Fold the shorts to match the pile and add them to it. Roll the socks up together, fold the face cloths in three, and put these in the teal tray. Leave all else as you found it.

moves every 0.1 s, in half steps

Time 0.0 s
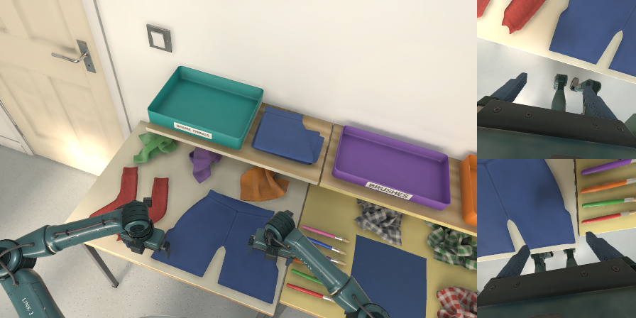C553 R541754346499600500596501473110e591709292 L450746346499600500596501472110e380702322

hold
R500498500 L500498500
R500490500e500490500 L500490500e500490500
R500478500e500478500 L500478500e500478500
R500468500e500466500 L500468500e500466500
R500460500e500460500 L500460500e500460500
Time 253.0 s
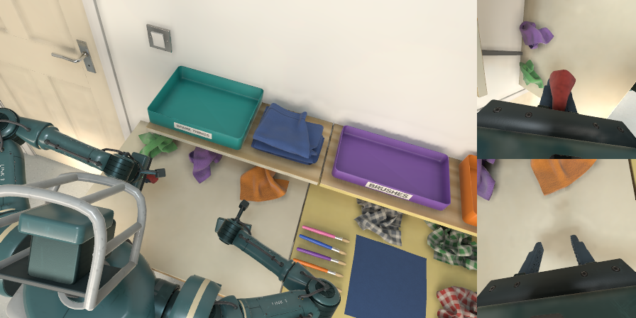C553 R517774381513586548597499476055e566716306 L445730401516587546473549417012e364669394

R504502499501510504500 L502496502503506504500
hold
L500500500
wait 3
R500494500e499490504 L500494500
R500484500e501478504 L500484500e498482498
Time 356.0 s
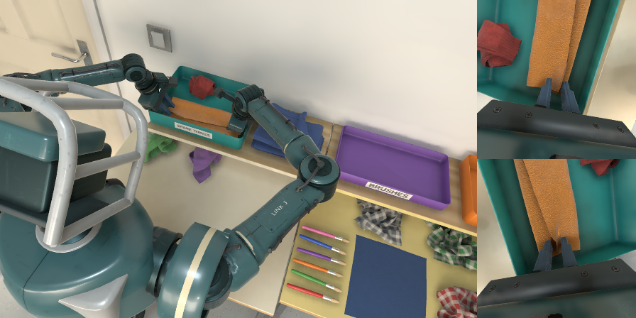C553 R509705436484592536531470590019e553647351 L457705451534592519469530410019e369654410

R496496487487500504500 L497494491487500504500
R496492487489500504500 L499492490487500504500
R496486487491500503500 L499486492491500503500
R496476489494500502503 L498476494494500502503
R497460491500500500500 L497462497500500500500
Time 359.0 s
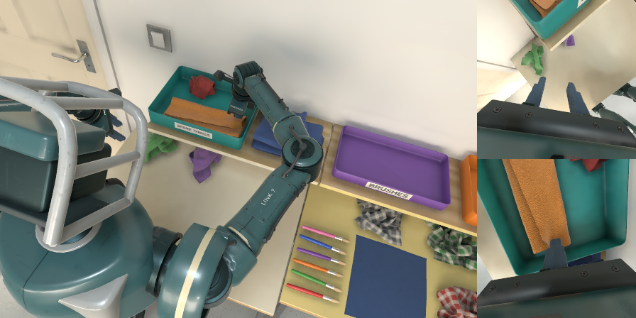C553 R512698441494597523532480593000e544642358 L422704423531590531535519408042e332652389

R503530509495502497500 L464572499486468484500
R504530505 L465570501488470483500
R501530504497500499500 L467566502489472485500
R501526502497500499500 L471558501490476489503
R501520502497500499500 L477546501492480490500
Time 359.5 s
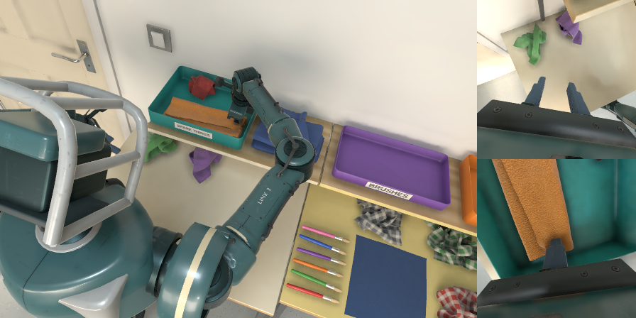C553 R513705443495598520532482593000e541646361 L413721423536589530559504419045e325657380

R500516500497500499500 L483534499493484492500
R500508500 L489520499
hold
hold
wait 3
R499500498 L501510504500496500500
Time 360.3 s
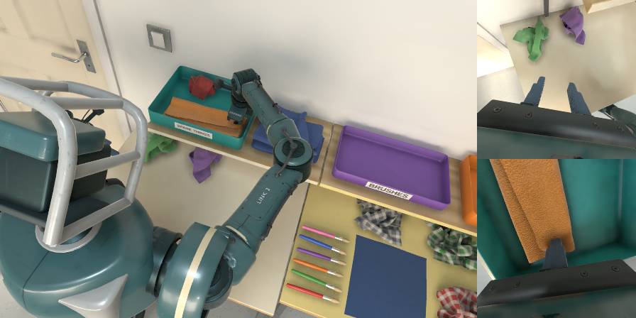C553 R513707443495598520532483593000e540647362 L411724423536588530563500423045e324658378

R499500496 L499524511500492500500
R497502492 L497538516500488500500
R497502491e505490496 L496546518502486499500
R496500489498500501500 L496554520502484499500e514512518
R496498487 L495558523501482497500
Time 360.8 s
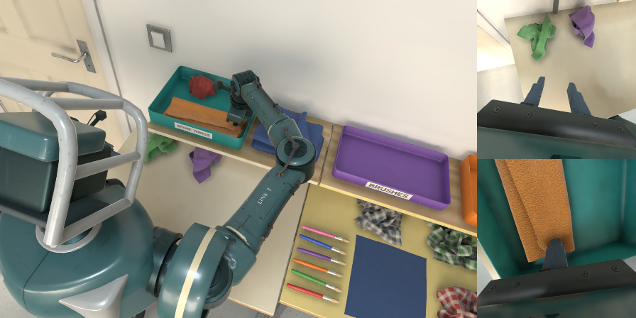C553 R512707441495598519532483593000e541645361 L411735426533588534571500430045e327661381

R496502487498500501500 L496558527501482497500
R496502487 L495560525502482499500
R496500487498500501500 L495560525502482499500
R496500487 L493560523502482499500
R496500487498500501500 L493560523502482499500
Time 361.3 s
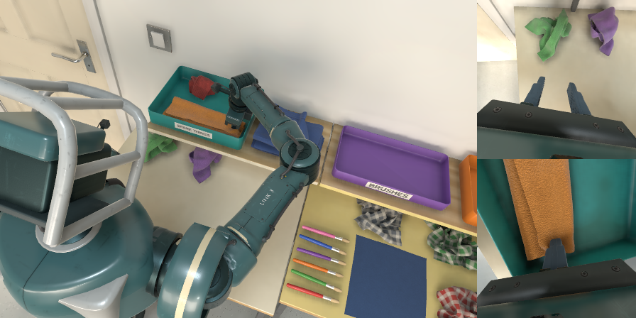C553 R511707437495598518532484593000e544645359 L410751433528587540582500442045e332668386

R496500487498500501500 L495558523502482499500
R496500487 L497556522500482500500
R496500489498500501500 L496550518500484500500
R497500491 L497540516502488499500
L497528511502492499500
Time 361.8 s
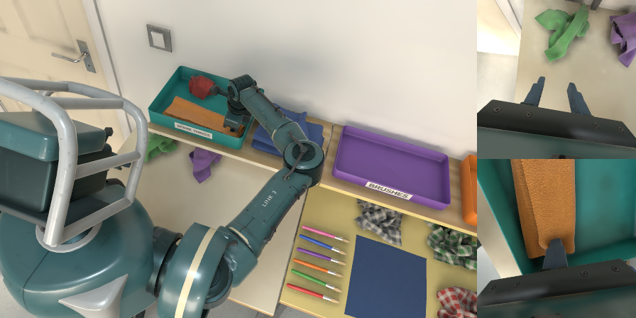C553 R510707434495598517532486594000e545644358 L409765438522587545589500455045e338677389

R499500496 L498514507
L499504503500498500500
hold
hold
R501502504
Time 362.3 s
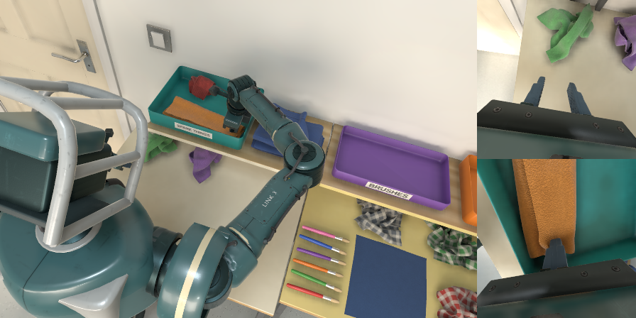C553 R510707433495598517532486594000e545644357 L408767439522587545590500457045e339678389

R503502509
R504500513
R506500517502500499500
R506500519504500499500
R507500521
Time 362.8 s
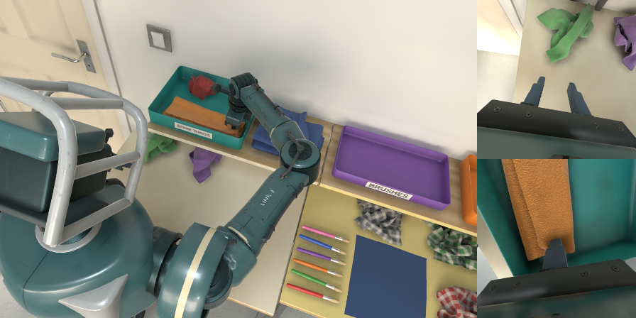C553 R511707437495598518532484593000e544645359 L408767439522587545590500457045e339678389

R507500521502500499500
R506500519502500499500
R505500515
R504498511502500499510
R499488504504500499507
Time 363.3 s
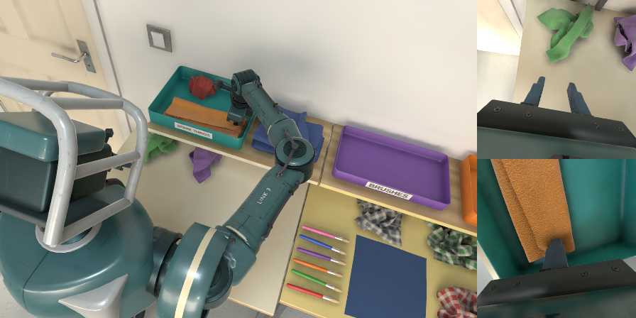C553 R512707442496598519532483593003e541646361 L408767439521587545590500457045e339678389

R497476499504500501510
R496458493505500503500
R492444488508498504513e518470484
R487438485510498505500e522466478
R481440481512498504510
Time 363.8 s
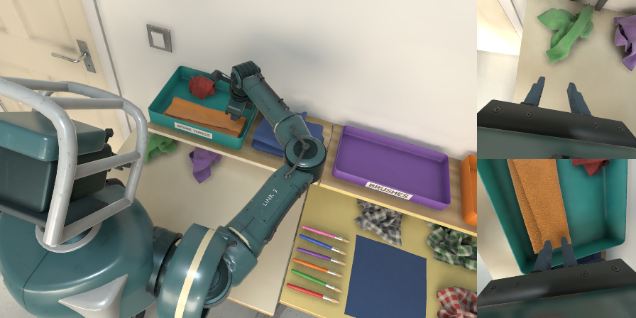C553 R510694439493596526532477592024e545640357 L408767439522587545590500457045e339678389

R478442478514498504500
R478446478514498504505
R481458481509498503500
R485472486505498503500
R494486494503500501500
